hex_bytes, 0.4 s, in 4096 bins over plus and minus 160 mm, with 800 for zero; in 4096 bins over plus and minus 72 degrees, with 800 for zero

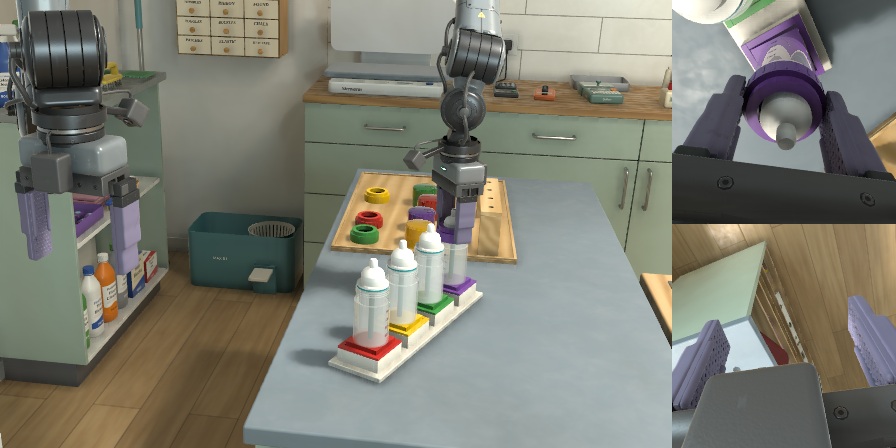R -256 324 779, 0 100 0, -95 0 32, 94. L 206 475 1272, 1 100 0, -31 1 95, 57. Base. Camera 605, 1 35 94, 100 -2 0

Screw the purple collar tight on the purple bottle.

8008008008008008000008018018057FE803802456800800800
